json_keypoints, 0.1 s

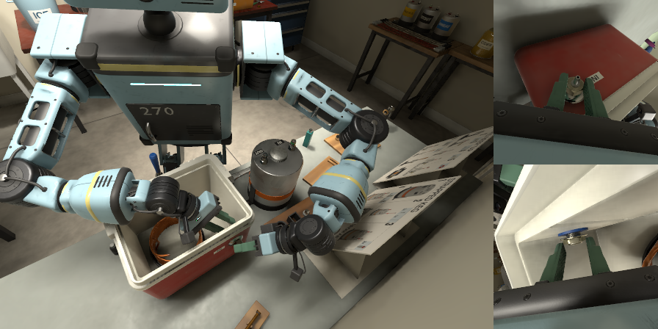R 389 145 903, 4 70 -72, 34 -68 -65, 33. L 453 188 900, -14 -76 -63, 38 -63 67, 25. Base. Camera 703 146 1542, -64 9 -76, 7 100 6
{"right": {"points": [384.8, 61.7, 988.4, 380.2, 163.4, 919.6, 397.9, 127.5, 885.5]}, "left": {"points": [470.2, 279.4, 975.6, 461.5, 173.9, 914.7, 444.2, 202.5, 884.4]}, "base": [0.0, 0.0, 0.000]}

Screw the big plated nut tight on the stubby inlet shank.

{"right": {"points": [379.9, 70.4, 995.1, 376.0, 170.5, 921.6, 400.2, 123.5, 884.6]}, "left": {"points": [479.8, 262.2, 989.7, 460.0, 174.2, 908.9, 445.9, 198.1, 892.8]}, "base": [-0.2, 0.0, 0.000]}
